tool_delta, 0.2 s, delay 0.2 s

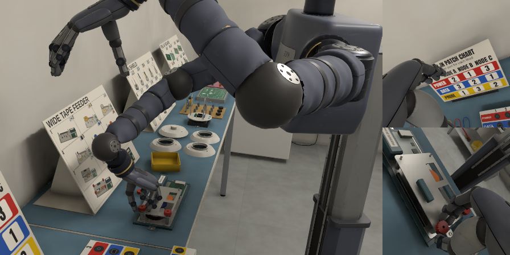R -91 649 1091, 0 100 0, 93 0 35, 21, tips 15 29 124, 23 65 125, 7 65 126, -10 42 56, -22 42 51. L -167 196 800, 0 100 0, 99 0 10, 96, tips 15 12 123, 21 -106 124, 4 -106 125, -13 -107 122, -28 -104 102. Base. Camera 699, 3 35 94, 100 -7 0

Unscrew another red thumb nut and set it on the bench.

R502501500500500596504t500498500i500501500m500503500r500499506l500498505 L501500500500500500500 B500500500
